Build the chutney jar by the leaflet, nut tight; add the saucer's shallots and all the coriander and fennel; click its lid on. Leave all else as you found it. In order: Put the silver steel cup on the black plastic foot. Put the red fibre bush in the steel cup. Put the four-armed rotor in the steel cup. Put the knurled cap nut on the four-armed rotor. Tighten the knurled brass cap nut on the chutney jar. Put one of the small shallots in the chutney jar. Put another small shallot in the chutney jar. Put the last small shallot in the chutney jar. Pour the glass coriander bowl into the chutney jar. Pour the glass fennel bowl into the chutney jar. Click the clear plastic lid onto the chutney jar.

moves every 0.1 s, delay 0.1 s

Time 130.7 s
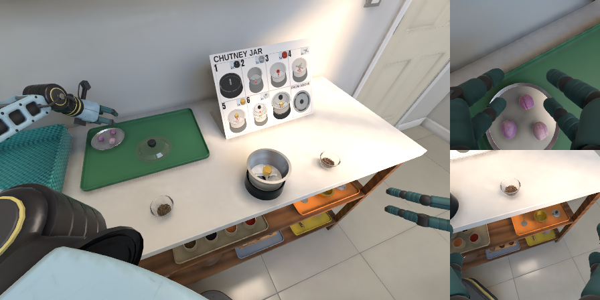C548 R607592298497564576600500505112t519421623i519579623m481579623r481421623e615586186 L395618393511579560599500483043t519530631i519470631m481470631r481530631e392559285 E532548

L501499499
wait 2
L502509498t500498500i500503500m500503500r500497500
L503519499t500496499i500506499m500506499r500494499
L502528499t500498500i500502500m500502500r500498500
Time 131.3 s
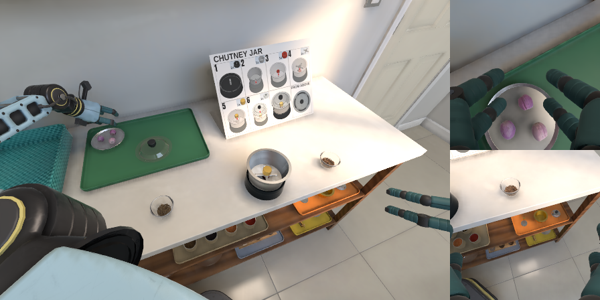C548 R607592298497564576600500505112t519421623i519579623m481579623r481421623e615586186 L396620394511579560599500483039t519528631i519472631m481472631r481528631e392559286 E532548

L502531499t500496499i500505499m500505499r500495499
L500528498t500499500i500502500m500502500r500498500
L500522498t500497499i500505499m500505499r500495499
L500514498t500500501i500499501m500499501r500501501
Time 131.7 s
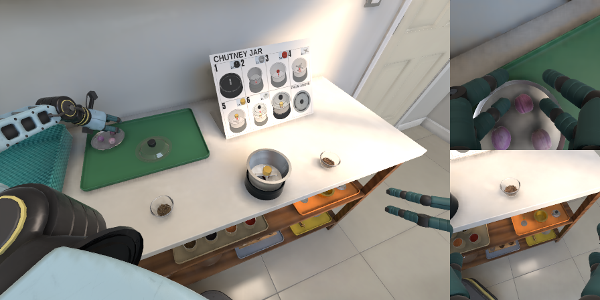C548 R607592298497564576600500505112t519421623i519579623m481579623r481421623e615586186 L396628394511579560599500483033t519526630i519476631m481476630r481524631e393560288 E532548

hold
hold
Lm500497501
Lr500503501
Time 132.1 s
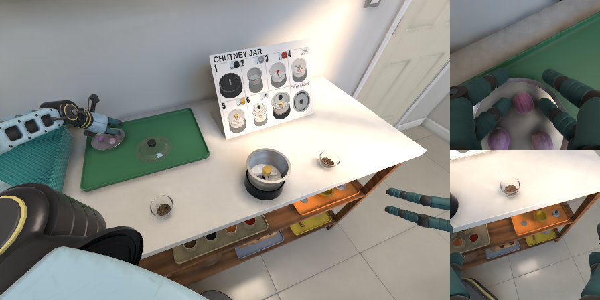C548 R607592298496564576600500505112t519421623i519579623m481579623r481421623e615586186 L396630394510579560599500483034t519526631i519475631m481476631r481523631e393560289 E532548

Lt500494500i500506500m500504501r500497501
Lr500496501
Lt500494499r500496500
Lt500494500i500506500m500506500r500494500
Lt500495500i500506500m500507500r500494500
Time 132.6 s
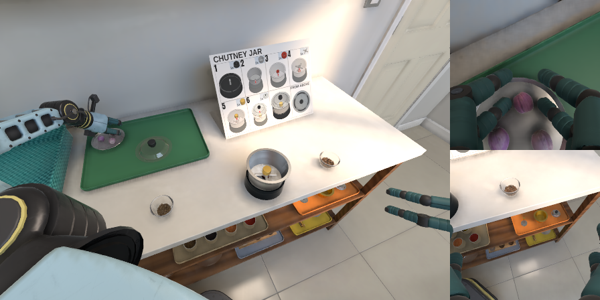C548 R607592298496564576600500505112t519421623i519579623m481579623r481421623e615586186 L396630394510579560599500483023t519520631i519480631m481478632r481521631e393560289 E532548

Lt500495500i500506499m500506499r500494499
Lt500495500i500506500m500507500r500494500
Lt500495500i500506500r500494500
Lt500495500i500505500m500502500r500499500
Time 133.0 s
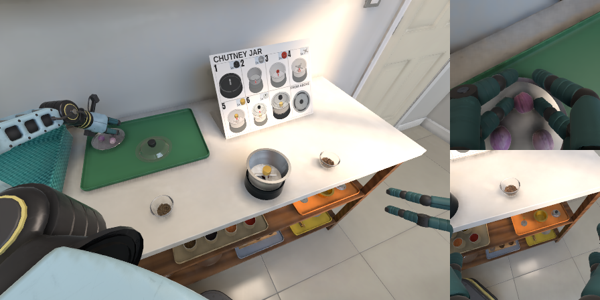C548 R607592298496564576600500505112t519421623i519579623m481579623r481421623e615586186 L396630394510579560599500483010t519513631i519487631m481480632r481517632e393560289 E532548

Lt500495500i500505500m500501499
Lt500495500i500505500r500500499
Lt500495500i500505500
Lt500498499i500503499m500506499r500495499
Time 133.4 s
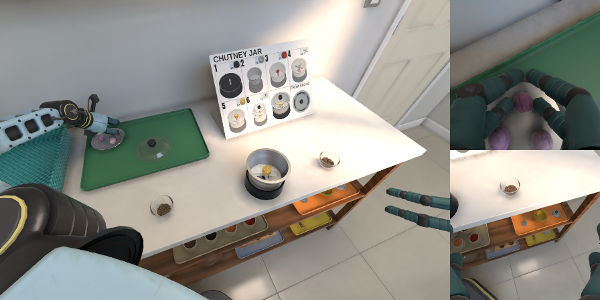C548 R607592298496564576600500505112t519421623i519579623m481579623r481421623e615586186 L396630394510579560599500483000t519508631i519492631m481480632r481517631e393560289 E532548

Li500504497m500508498r500493498
Lt500499498
Li500503498
hold
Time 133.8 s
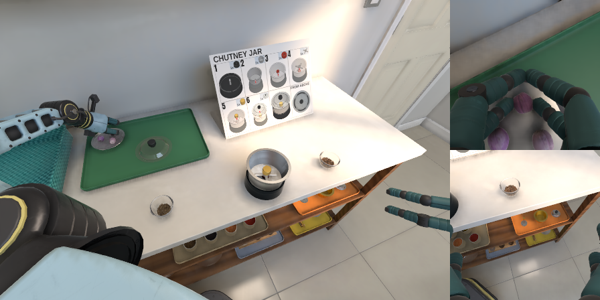C548 R607592298496564576600500505112t519421623i519579623m481579623r481421623e615586186 L396630394510579560599500483000t519507630i519494630m481480631r481516631e393560289 E532548

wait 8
L503487499
L509471499e497501492
L525454499500503500500
L542445496500505500500
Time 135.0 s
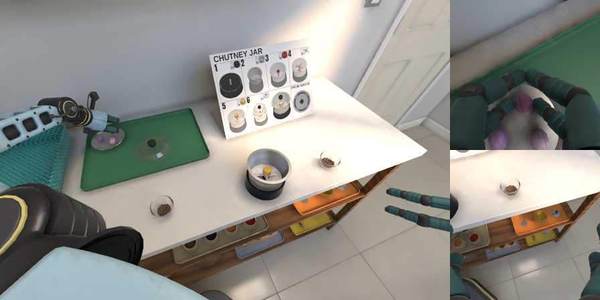C548 R607592298497565576600500505112t519421623i519579623m481579623r481421623e615586185 L398626393511580560599500483000t519507630i519494630m481481631r481516631e393559287 E532548

L558446494500508500500
L569451492500508500500
L577459491500509500500e501497505
L581466489500509500500e503499510
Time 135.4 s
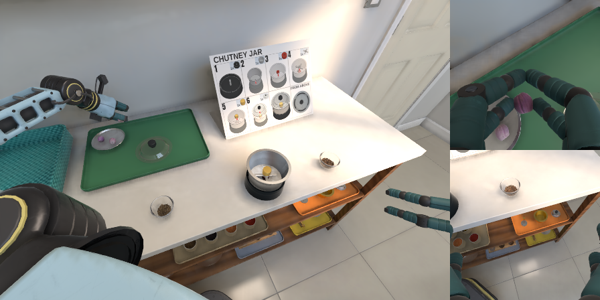C548 R607592298497564576600500505112t519421623i519579623m481579623r481421623e615587186 L417609392515580558597500475000t519507630i519494630m481481631r481516631e392558285 E532548

L583471486500509500500
L584474484500510499500
L585477481500510499500
L585480478500510499500
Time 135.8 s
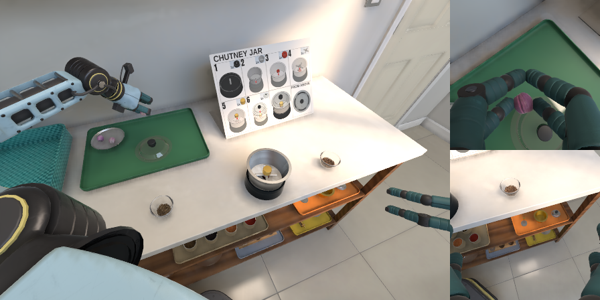C548 R607591298497564576600500505112t519421623i519579623m481579623r481421623e615586186 L443600388521580557594500466000t519507630i519494630m481481631r481516631e393556290 E532548

L584483476500509499500
L583485473500509499500
L583487470500509499500
L582489467500510500500
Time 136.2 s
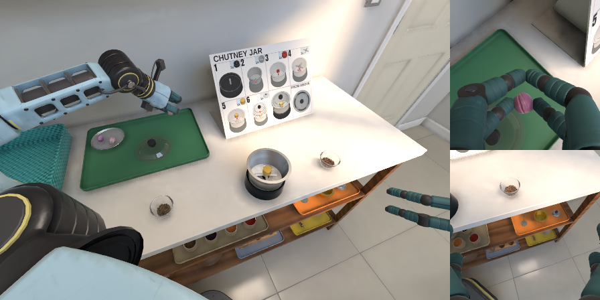C548 R607591298497564576600500505112t519421623i519579623m481579623r481421623e615586186 L465596381525580555591500458000t519507630i519494630m481481631r481516631e396555296 E532548

L580492463500510500500
L579494459500510500500
L576498455500509499500
Re500500501 L574500451500509499500e536492538
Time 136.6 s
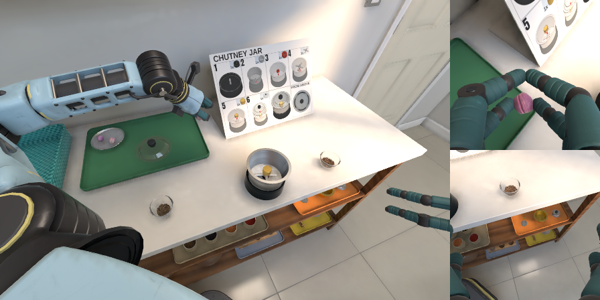C548 R607591298497564576600500505112t519421623i519579623m481579623r481421623e615586186 L490594371530580552586501449000t519507630i519494630m481481631r481516631e403553307 E532548

L570504447500509499500
L566507443500509499500
L562513440500510500500
L559518438500509500500
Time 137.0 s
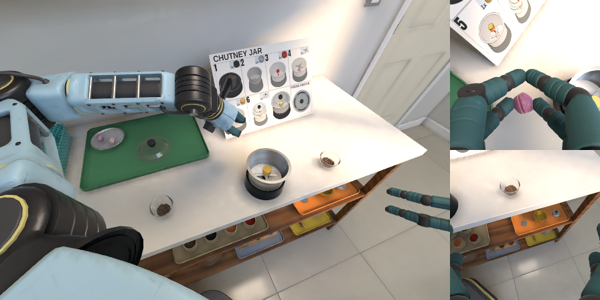C548 R607591298497564576600500505112t519421623i519579623m481579623r481421623e615586186 L514595353536579549581500441000t519507630i519494630m481481631r481516631e418551321 E532548

L555523442500508500500e555501531
L550525448500506499500e558502526
L539522461e549503519
L528517474e535505513
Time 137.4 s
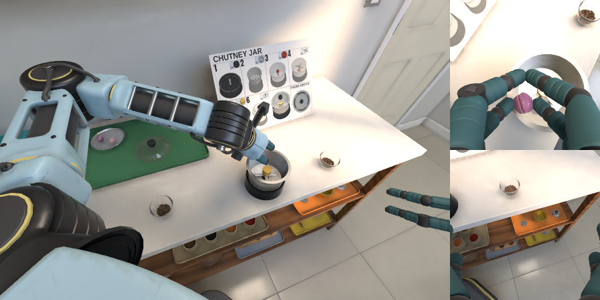C548 R607591298497564576600500504112t519421623i519579623m481579623r481421623e615586186 L528602338539579547577501436000t519507630i519494630m481481631r481516631e431551329 E532548

L516510486
hold
hold
hold
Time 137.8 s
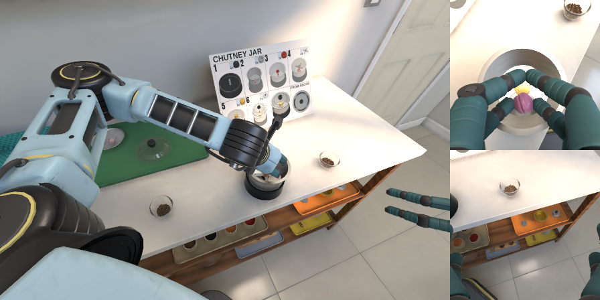C548 R607592298497564576600500505112t519421623i519579623m481579623r481421623e615586185 L534606333539579546576500435000t519507630i519494630m481481631r481516631e440553332 E532548

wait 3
L498500499
L497500499
hold
hold
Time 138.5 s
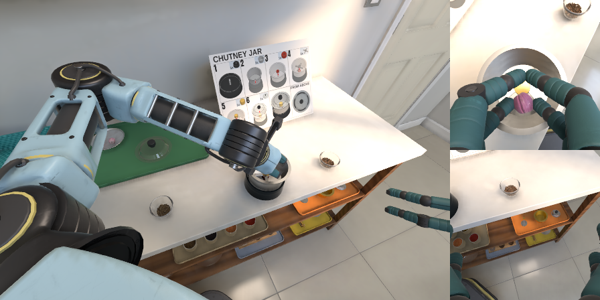C548 R607592298496564576600500505112t519421623i519579623m481579623r481421623e615586185 L534606333540579546576500435000t519507630i519494630m481481631r481516631e440553332 E532548

hold
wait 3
L500509503492500507500
L501518505485500513500
L502525505481500515500
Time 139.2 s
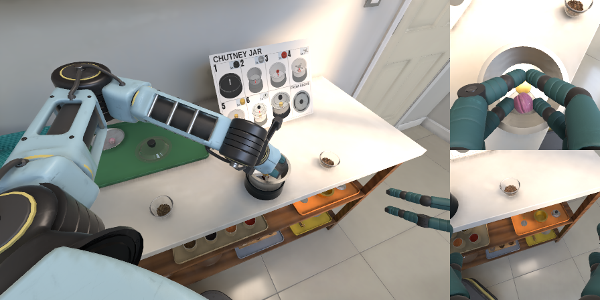C548 R607592298497564576600500505112t519421623i519579623m481579623r481421623e615586185 L534607333537582544576500435000t519507630i519494630m481481631r481516631e440553332 E532548

L502525504483501513500
L501518501489501509500t500503500i500498500m500504499r500497499
Lt500510501i500490501m500500499r500503500
L499503499498500502500t500514501i500485501m500497500r500506500
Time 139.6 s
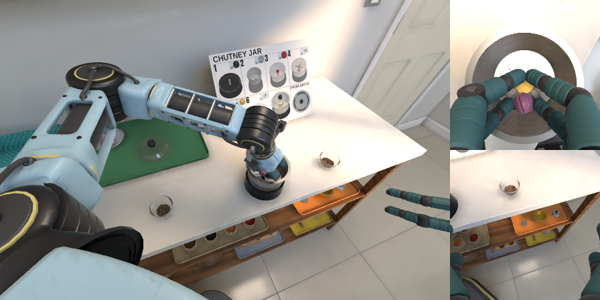C548 R607592298497564576600500505112t519421623i519579623m481579623r481421623e614586185 L534615334525592529576500434000t519509630i519493630m481481631r481516631e445554333 E532548

Lt500512501i500486501m500497500r500506500
Lm500497500r500505500
Lr500502500
Lm500499500
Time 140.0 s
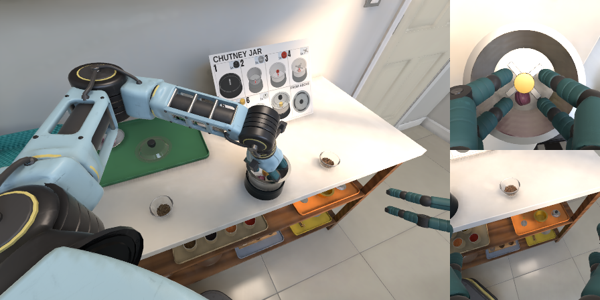C548 R607592298496564576600500505112t519421623i519579623m481579623r481421623e615586185 L534615334524593528576500435027t519522631i519478631m481478631r481523631e446554333 E532548

hold
hold
hold
hold
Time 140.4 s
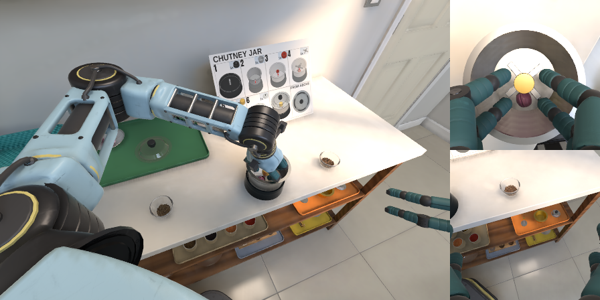C548 R607592298496564576600500505112t519421623i519579623m481579623r481421623e615586185 L534615334524593528576500435028t519522631i519478631m481477631r481523631e446554333 E532548

hold
L498484500t500507500i500493500m500493500r500507500
L495468501500499500500
L480457507501493499500
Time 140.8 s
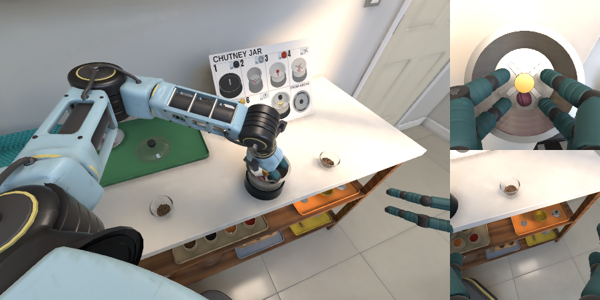C548 R607592298496564576600500505112t519421623i519579623m481579623r481421623e615586185 L534613334524593528576500435034t519525631i519475631m481475631r481525631e446554333 E532548

L462456513501486499500
L442462520502478498500
L428470525503472498500
L419479527504469499500
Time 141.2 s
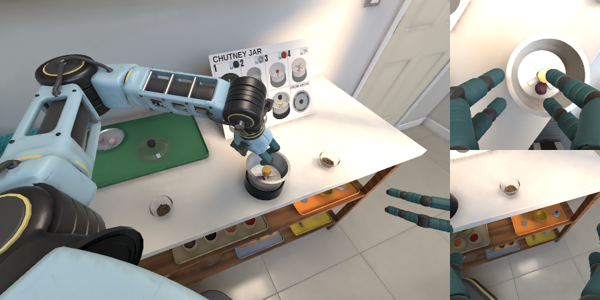C548 R607592298496564577600500505112t519421623i519579623m481579623r481421623e615586185 L520600340521592534586499449042t519529631i519471631m481470631r481530631e432549329 E532548

L416485528504467499500
L414491529504466500500
L413494529504465500500
L413497529504465501500
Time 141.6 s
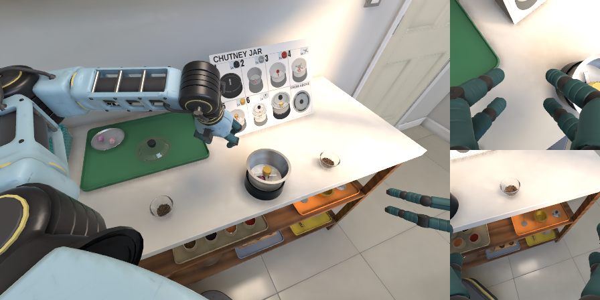C548 R607592298496564576600500505112t519421623i519579623m481579623r481421623e615586185 L498596348511590542597499477042t519529631i519471631m481470631r481530631e418550321 E532548

L412500528504465501500
L412502528504465501500
L412504527504465502500e470509460
Re500503502 L412507527504465502500e476510464
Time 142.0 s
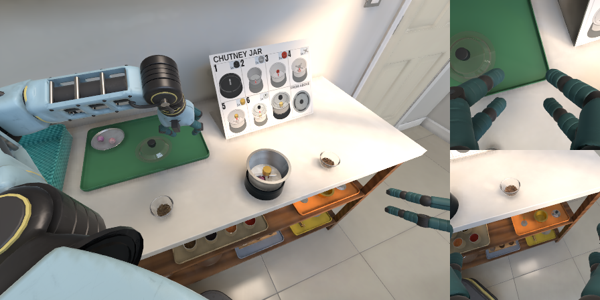C548 R607592298496564576600500505112t519421623i519579623m481579623r481421623e615586185 L472596357495588547599499513042t519529631i519471631m481470631r481530631e403553308 E532548

L413509527505465503500e481510468
L413512527505465503500e486507474
L413514526504465504500e490505480
L413517526504464504500e493503486
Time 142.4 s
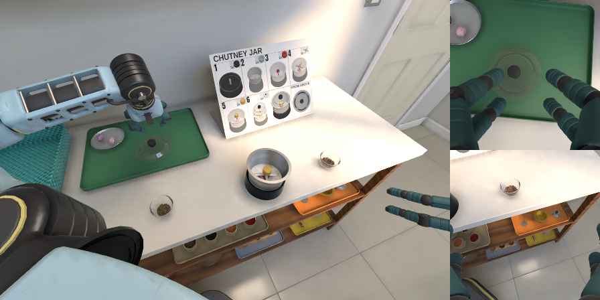C548 R607591298496564576600500505112t519421623i519579623m481579623r481421623e615587186 L442599367474586544586499551042t519529631i519471631m481470631r481530631e396556296 E532548

L414521526504464504500e497502493
L415525526504464504500e501501501
L417529525503465505500
L424533523503470505500
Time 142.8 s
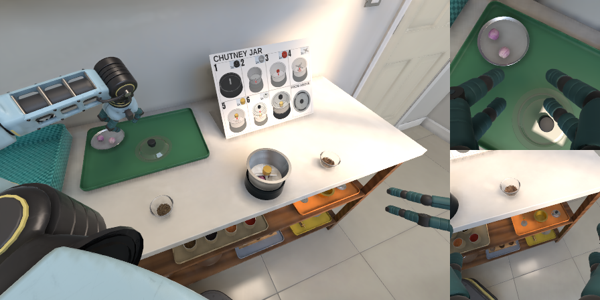C548 R607591298496564576600500505112t519421623i519579623m481579623r481421623e615587186 L419604374459584535565500576042t519529631i519471631m481470631r481530631e395556294 E532548

L433535520502476504500
L449530515502485503500
L465522509
L481512504
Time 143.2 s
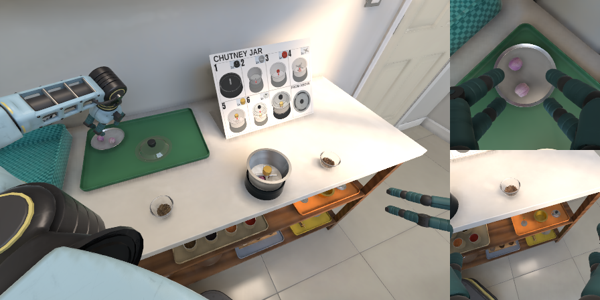C548 R607591298497564576600500505112t519421623i519579623m481579623r481421623e615587186 L398615381448582524543501590042t519529631i519471631m481470631r481530631e397556298 E532548

L491505501
hold
hold
hold
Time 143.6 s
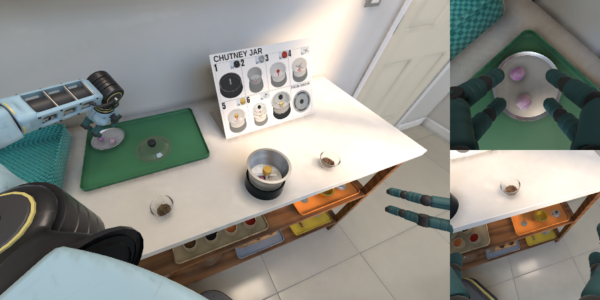C548 R607591298497564576600500505112t519421623i519579623m481579623r481421623e615587186 L396617381447581525543500590042t519529631i519471631m481470631r481530631e397556298 E532548

hold
hold
L501499498
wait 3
L500510498t500496500i500504500m500504500r500496500
L500520497500499500500t500496499i500506499m500505499r500494499
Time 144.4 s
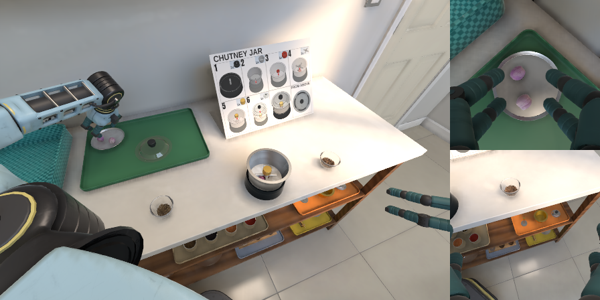C548 R607591298497564576600500505112t519421623i519579623m481579623r481421623e615587186 L396617381447581525543500590042t519529631i519471631m481470631r481530631e397556298 E532548

L500529497t500497500i500503500m500504500r500496500
L500531498t500496499i500505499m500505499r500495499
L500529498t500500501i500499500m500500501r500500501
L500523498t500501500i500499500r500501500
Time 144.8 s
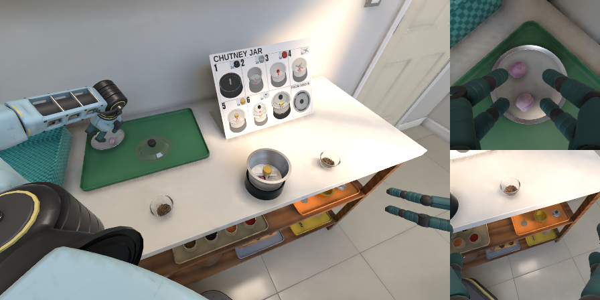C548 R607591298497564576600500505112t519421623i519579623m481579623r481421623e615587186 L396625381447581524542500591032t519524631i519476631m481475631r481524631e398556300 E532548

L500515498
hold
hold
Lt500495500i500505500m500505500r500495500
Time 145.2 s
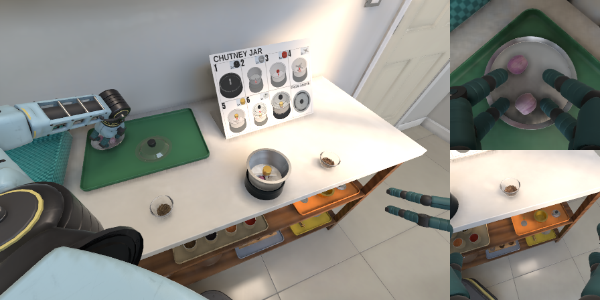C548 R607591298497564576600500505112t519421623i519579623m481579623r481421623e615587186 L396630381447581524542500591035t519526631i519474631m481475631r481526631e399556302 E532548

Lr500495500
L500503500t500495500m500505500
Lt500495500i500505500m500505500r500495500
Lt500495500i500505500m500505500r500495500
